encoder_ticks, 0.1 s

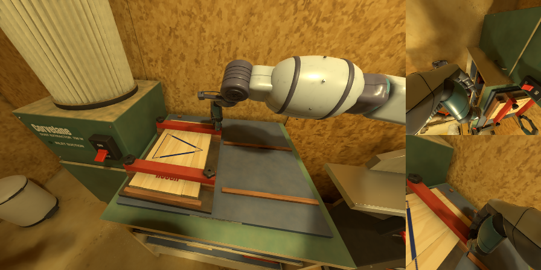R joints 129 42 -91 115 58 -77 73, 750 -59 908, 1 1 -100, 100 8 1, 27, tips 20 33 153, 29 79 154, 6 81 154. L joints 109 140 -97 130 147 -60 83, 296 474 912, 51 -86 0, 0 0 100, 45, tips 21 -25 153, 30 -90 154, 6 -90 155. Torso joints 296. Base. Head 0 40. Camera 258 1 1256, 77 0 -64, 0 -100 0
3511,2528,1017,3361,2704,1173,2875,27,20,33,153,29,79,154,6,81,154,3285,3635,939,3531,3718,1362,2995,45,21,-25,153,30,-90,154,6,-90,155,296,0,0,2048,2047,2504

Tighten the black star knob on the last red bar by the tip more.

3515,2523,1016,3359,2705,1162,2877,12,26,66,142,29,58,146,6,71,150,3285,3636,939,3531,3718,1362,2995,45,22,-25,153,30,-91,155,6,-91,154,297,0,0,2048,2047,2504
